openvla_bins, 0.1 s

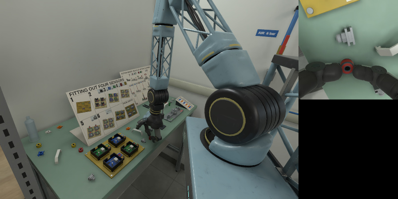R 8 219 863, -13 86 50, -53 -48 70, 14, tips 0 -21 158, 30 104 172, 0 16 161, -30 104 172. Base. Camera 584, 8 -90 -43

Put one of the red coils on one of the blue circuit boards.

128 128 128 128 128 128 0 128 128 128 128 128 128 128 128 128 128 127 128 128 128 128
